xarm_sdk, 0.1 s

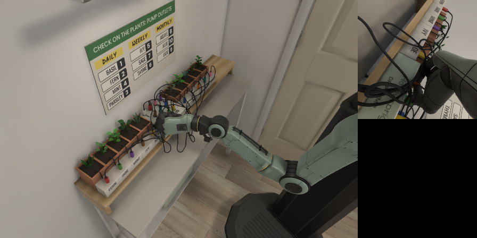R 395 -577 170, -2 -98 -20, 100 -2 0, 0, tips 21 42 129, 24 66 133, 8 54 76, -14 52 67. Base. Camera 733 48 884, -39 -57 -72, -83 56 0
arm.set_servo_cartesian([394.9, -577.5, 170.4, 178.7, 78.4, 87.3])
arm.set_gripper_position(0)
arm.move_thumb(20.7, 42.1, 128.9)
arm.move_index(24.5, 66.4, 132.6)
arm.move_middle(8.4, 54.0, 76.0)
arm.move_ring(-14.2, 51.6, 67.1)
base.move(0.0, 0.0, 0.0)

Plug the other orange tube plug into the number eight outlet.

arm.set_servo_cartesian([394.9, -577.7, 174.4, 179.9, 78.7, 88.4])
arm.move_thumb(25.1, 62.0, 118.0)
arm.move_index(29.1, 45.4, 118.4)
arm.move_middle(8.4, 54.0, 76.1)
arm.move_ring(-14.2, 51.5, 67.2)
